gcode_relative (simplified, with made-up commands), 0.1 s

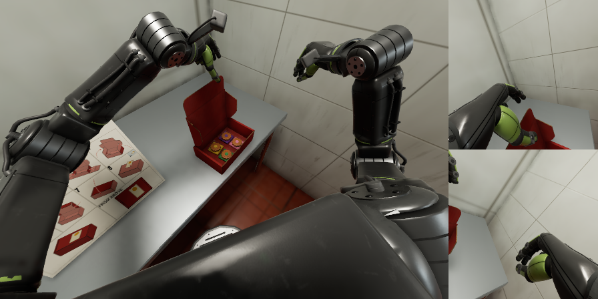R 447 -403 1150, 41 -11 -91, 88 -24 42, 3, tips 15 38 125, 24 56 126, 6 55 126, -10 40 66, -21 39 59. L 545 -158 1170, 19 -50 -84, -91 24 -35, 71, tips 15 -4 125, 24 -90 126, 6 -90 125, -10 -40 66, -21 -39 60. Base. Head -19 55. Camera 90 -24 1403, 54 -19 -82, -33 -94 0

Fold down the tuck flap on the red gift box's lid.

T1 G91 G1 X0.1 Y-0.5 Z-0.2
T2 G91 G1 X0.1 Y-0.5 Z-0.1 A0.0 B0.0 C0.0 S70.9
M100 (base) -4.9 -23.8 2.6
